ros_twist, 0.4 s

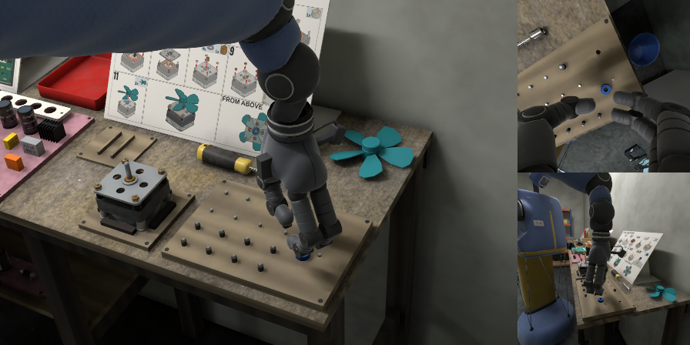R 852 -148 49, -2 0 -100, 42 -91 0, 24, tips 0 -24 159, 15 23 160, -15 22 161. Camera 787 -917 766, 2 79 -62, 99 -9 -7

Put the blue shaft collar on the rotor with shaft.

twist: {linear: {x: 0.009, y: -0.005, z: -0.039}, angular: {x: 0.00, y: 0.00, z: 0.00}}
gripper: {position: 0.024}
thumb: {thumb_x: 0.000, thumb_y: 0.000, thumb_z: 0.000}
index: {index_x: 0.000, index_y: 0.000, index_z: 0.000}
middle: {middle_x: 0.000, middle_y: 0.000, middle_z: 0.000}
